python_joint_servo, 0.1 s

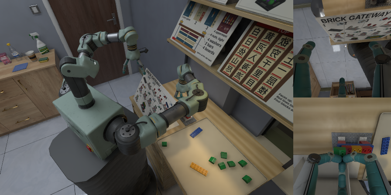R joints 88 21 -94 70 -122 102 -20, 602 -128 136, 0 0 -100, -80 -60 0, 4, tips 0 -10 132, 10 5 131, -9 5 132. L joints 112 37 -93 99 -112 120 -68, 483 182 336, 0 0 -100, 0 -100 0, 142, tips 0 82 147, 71 -41 147, -71 -41 147. Torso joints 369. Base. Camera -127 -508 944, 51 51 -70, 65 -76 -8
right.servo_j([1.539, 0.360, -1.644, 1.214, -2.128, 1.787, -0.344])
right.gripper.move(0.004)
right.move_thumb(0.000, -0.010, 0.132)
right.move_index(0.010, 0.005, 0.131)
right.move_middle(-0.009, 0.005, 0.132)
left.servo_j([1.961, 0.647, -1.622, 1.734, -1.954, 2.102, -1.189])
left.gripper.move(0.142)
left.move_thumb(0.000, 0.082, 0.147)
left.move_index(0.071, -0.041, 0.147)
left.move_middle(-0.071, -0.041, 0.147)
torso.move(0.369)
base.move(0.000, 0.000, 0.000)

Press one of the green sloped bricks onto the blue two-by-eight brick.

right.servo_j([1.504, 0.321, -1.650, 1.195, -2.135, 1.751, -0.358])
right.gripper.move(0.000)
right.move_thumb(0.000, -0.007, 0.130)
right.move_index(0.005, 0.003, 0.128)
right.move_middle(-0.005, 0.003, 0.129)
